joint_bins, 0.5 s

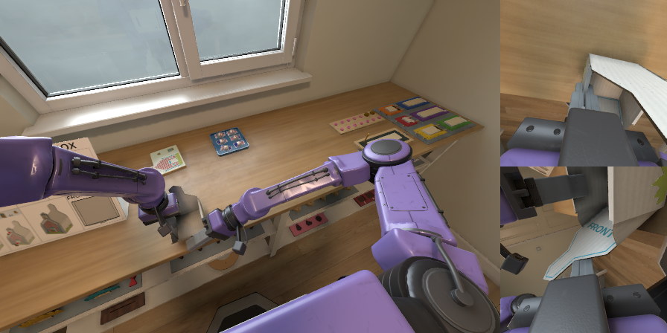R joints 87 43 66 124 -40 -13 25, 340 70 95, -8 91 -41, 4 -41 -91, 0. L joints 145 -8 15 114 4 -35 34, 440 131 63, 1 1 -100, 6 -100 -1, 6. Torso joints 670. Base. Head -19 49. Camera 120 -28 624, 62 -21 -75, -33 -95 0

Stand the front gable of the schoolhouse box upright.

127 126 141 111 140 107 130 0 131 127 129 130 129 127 129 0 126 128 128 128 128 128
